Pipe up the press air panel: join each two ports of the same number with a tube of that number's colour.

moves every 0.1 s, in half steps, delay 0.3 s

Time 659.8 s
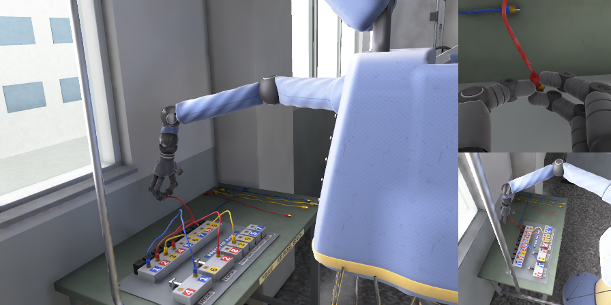C516 R419660646483599500454493411000t500490659i515515661m485501657e538550652

R462480411507432487500e407450418
R463488413509430489500e410464413
R464498417510430491500
R466506416510430491500
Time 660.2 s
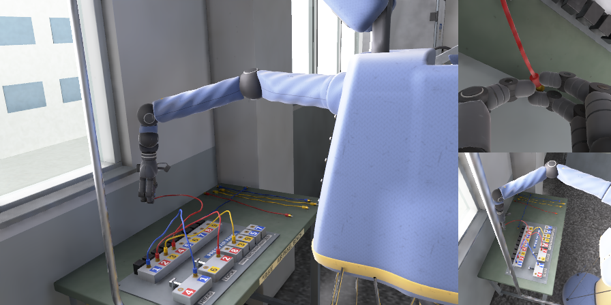C516 R410656626494600497506498400000t500490659i515515661m485502657e518539636

R469512420512432492500
R471520421513430496500
R474528422514430498500
R474532424513430500500
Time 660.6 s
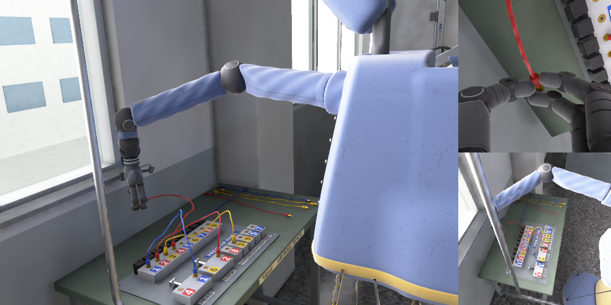C516 R402656608502600503557502418000t500489659i515515661m485501657e502534618

R475534426513430500500
R477534427513430502500
R477534426512430505500
R482532430511434507500
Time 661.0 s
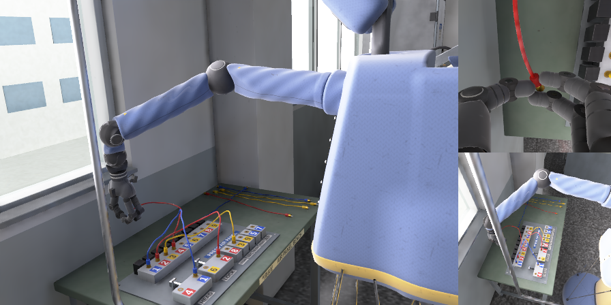C516 R395663592499599514591507460000t500489659i515515661m485501657e493533605

R497532436509436510500
R520530442505440511500e515506527
R546524452500448513500e537526570
R555518460498458513500e546530582
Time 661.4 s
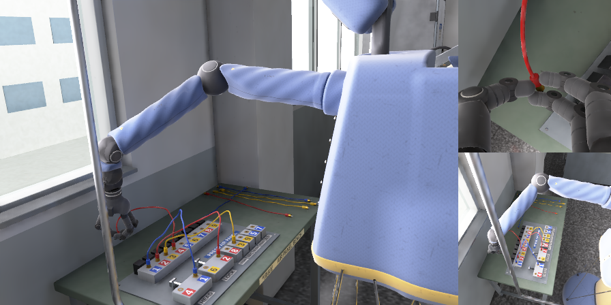C516 R391672576487597520599511512000t500489659i515515661m485501657e489532598

R547512471497470509500e537518560
R531508480495480506500e523506535
R513502488e511502515
Rt500504498i500488493m500501500e504508507
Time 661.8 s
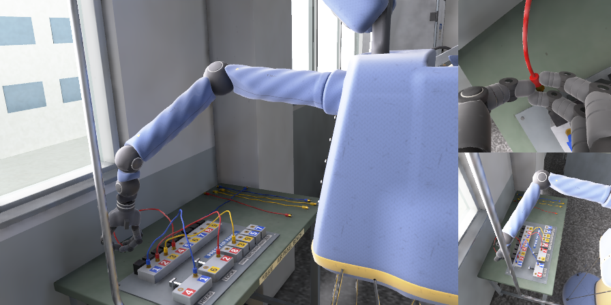C516 R400677566472595513586518548000t500489659i515515661m485501657e497535612

Rt500501499i500490494m500503501
hold
R502496499t500502499m500502501
Rt500505498i500490494m500500501
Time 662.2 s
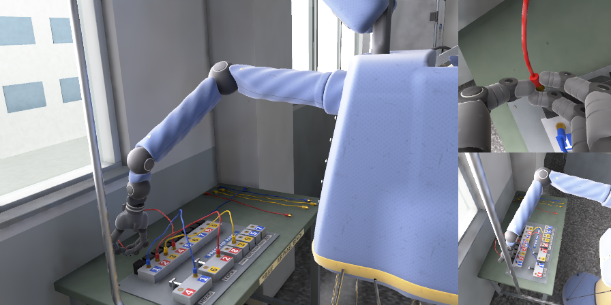C516 R402678564470595510583521553000t500489659i515515661m485502657e499535614

R502496499t500506497i500489493m500499500
hold
hold
hold
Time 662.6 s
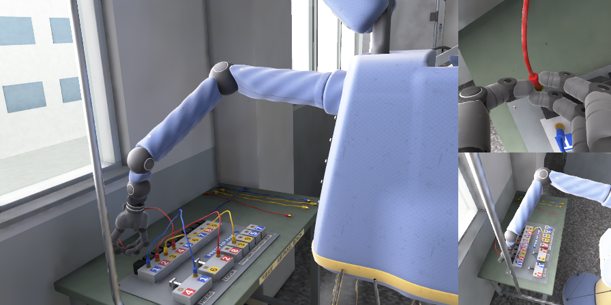C516 R402678565470595510583521552000t500488659i515514660m485503657e499535614

hold
hold
R514512491
R525526486e504538511
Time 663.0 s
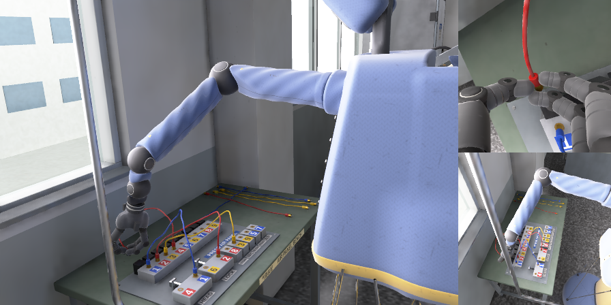C516 R402678565470595510583521552000t500488659i515514660m485502657e499535614

R521522487t500504498i500490494m500501501e507546517
R514510491t500505498i500489494e506534513
R510502493i500489493m500499500e502522506
R508498493
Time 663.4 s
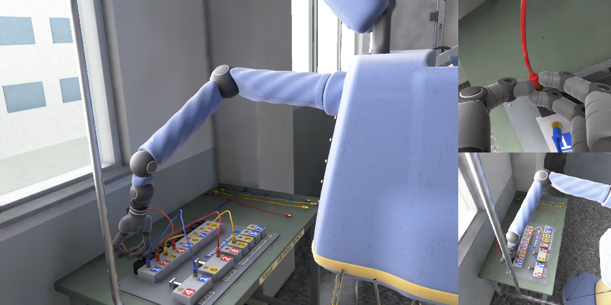C516 R406682563470595510583521552000t500488659i515514660m485502657e500540616

R508498493t500505497
R506496494
R508498493t500503499i500491495m500502501
R510498493t500504498i500490494
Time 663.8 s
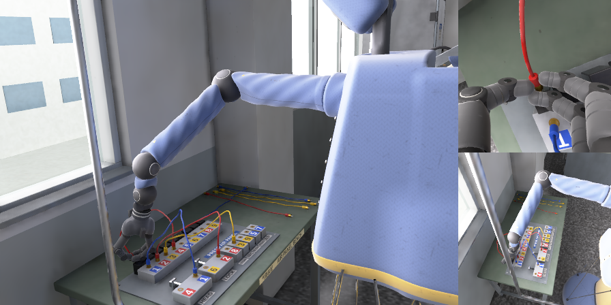C516 R408683562470595510583521552000t500488659i515514660m485502657e501542618

R510494493t500506497m500501500
R510492491t500507496i500489493m500499499
R508492491t500507495i500493498m500500501
R508494493
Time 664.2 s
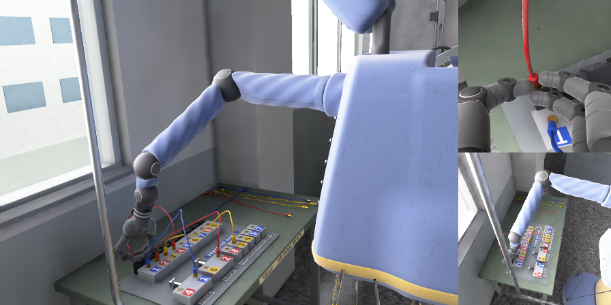C516 R409683562470595510583521552000t500487660i515514660m485503658e501542618

Rt500508494m500500501
Rt500509494i500491496m500498499
R503496497t500510493i500490495
Rt500511493i500489495m500497498
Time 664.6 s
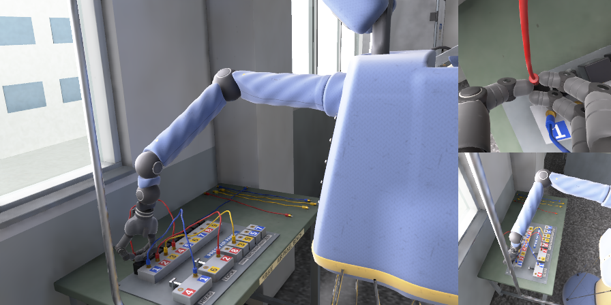C516 R410682561470595510583521552000t500487660i515514661m485503658e502541618

R503496495502500499500t500513492i500488494m500497498
Rm500497498
Ri500487494
Rt500513491
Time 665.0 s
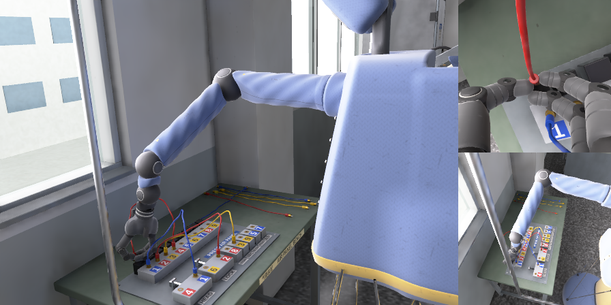C516 R411682561470595510582521553000t500487660i515515661m485501657e501541618

hold
hold
hold
hold
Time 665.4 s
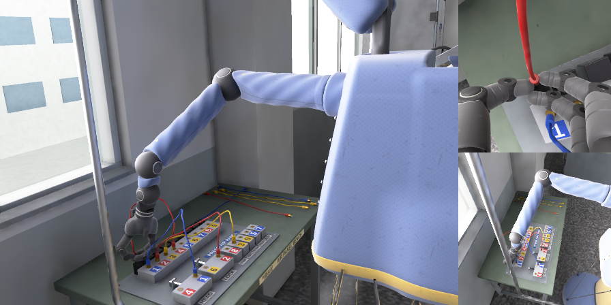C516 R411682561470595510582520553000t500487660i515515661m485501657e501541618

Rt500519487i500482491m500493496
Rt500524482i500477487m500488492
Rt500524481
R505498496t500525481i500476486m500488492
hold
Ri500475486
Rm500489491
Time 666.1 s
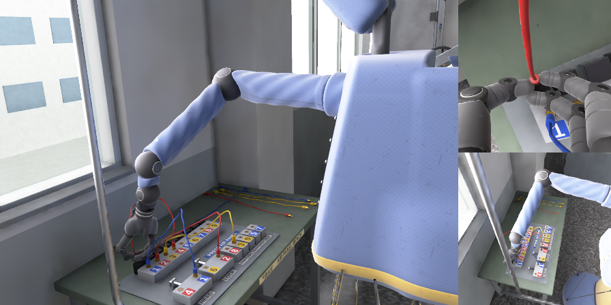C516 R411682560470595510582520553000t500488660i515515662m485499657e501541618

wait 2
R505496496
R505492496
R503486497
R503478497
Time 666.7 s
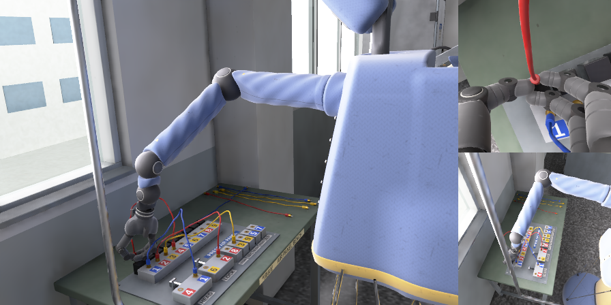C516 R411681560470595510582520553000t500488661i515515662m485498657e501541618

R513470496507500496500
R524470495512500492500
R515480493t500523482i500476486m500490492
Rt500521485i500478488m500492494
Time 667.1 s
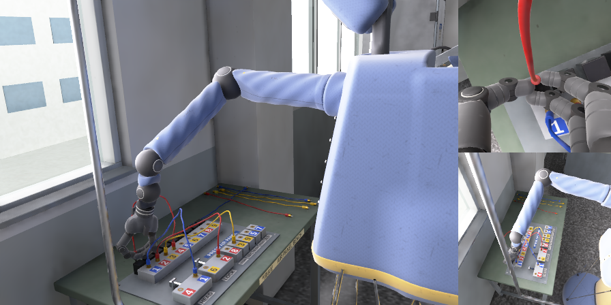C516 R412679561470595511583520553000t500489660i515516662m485499657e501538618

Rt500518487i500480489m500494495
R500496500502500499500t500515490i500483492m500497497
R501496497t500513491i500484493m500498498
hold
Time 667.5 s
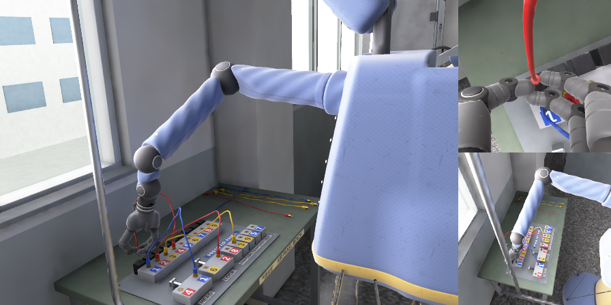C516 R414675560473595515583515554000t500489661i515516662m485499658e500535616

hold
hold
hold
R494478502499500496500
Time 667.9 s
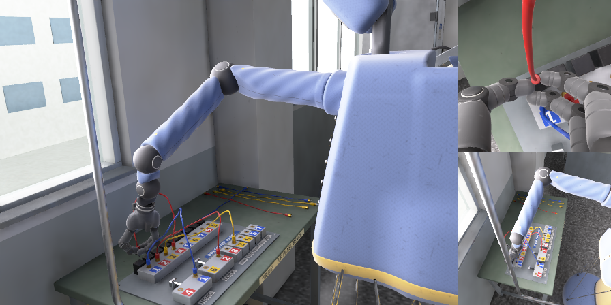C516 R414675560473595516583514554000t500489661i515516663m485500658e500535615

R489452504496500493500
R485424505495500491500t500515490i500483492m500496497
R487402506495500491500t500513490i500484492m500497497e510444499
R490386503496500493500t500516489i500482491m500495496e515432500
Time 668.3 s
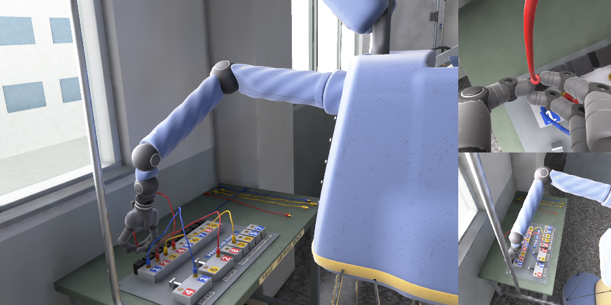C516 R413671561476596515583513554000t500489661i515516663m485500658e500532615

R494378500496502495500t500515490i500483492m500496497e516434499
R499376496498502494500t500517488i500481490m500494496e517434495
R503378491498504494500t500519486i500479489m500492495e516436491
R514384472498512494500t500521484i500478487m500491493e512438484
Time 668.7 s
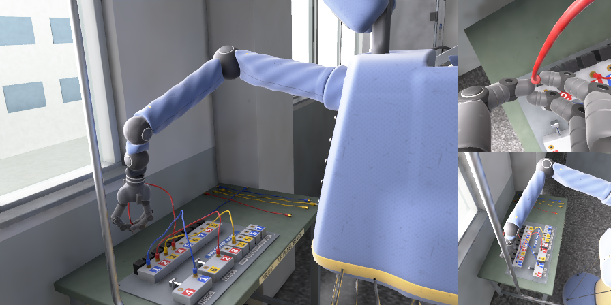C516 R411647562481597511584511553000t500489661i515516663m485500658e504517616

R531396451498524494500t500523482i500476486m500489492e506446477
R550424426499536496500t500525480i500474484m500488490e497436457
R564456409499544496500e488444447
R572482400499548498500m500488491e480452435
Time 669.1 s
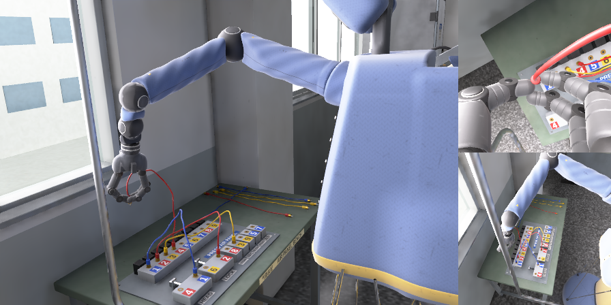C516 R414622557485598511589509544000t500489661i515516663m485499658e508503613

R573502398499550498500e475466434
R575510399499550498500e473468427
R576514401501550497500e471478427
R573526404503548497500e463502434
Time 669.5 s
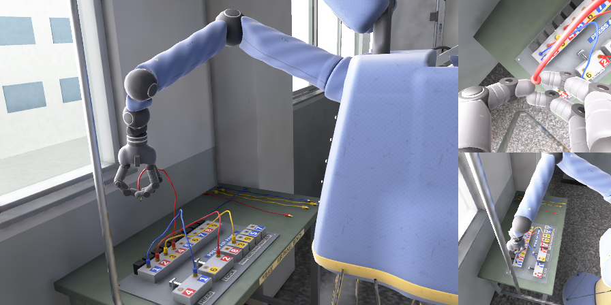C516 R430616536490598515599509510000t500489661i515516663m485499658e505490600

R570544407504544499500e459500416
R557568421508536500500e452512406
R544588440513526500500e442544409
R527606460515514502500e439570418
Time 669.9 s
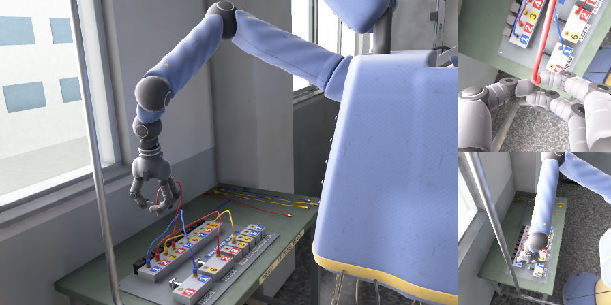C516 R446623516496598519596509474000t500489661i515516663m485499658e498486583

R516612478517506501500e443578417
R510614486519502500500
R506608492519500500500
R503598501521498500500
